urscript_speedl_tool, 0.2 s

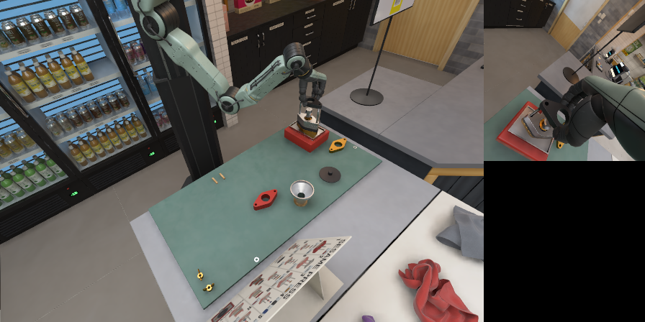R 242 602 921, 5 100 -6, 77 0 64, 49, tips 19 22 149, 30 91 150, 8 91 150, -13 51 68. Base. Camera 1685, -7 72 69, 100 10 0

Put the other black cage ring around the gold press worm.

speedl(in_tool([0.003, -0.002, 0.021, 0.00, 0.00, 0.00]), a=5)
rq_move(179)
set_thumb([0.000, 0.000, 0.000])
set_index([0.000, 0.000, 0.000])
set_middle([0.000, 0.000, 0.000])
set_ring([0.000, 0.000, 0.000])
set_base([0.000, 0.000, 0.00])
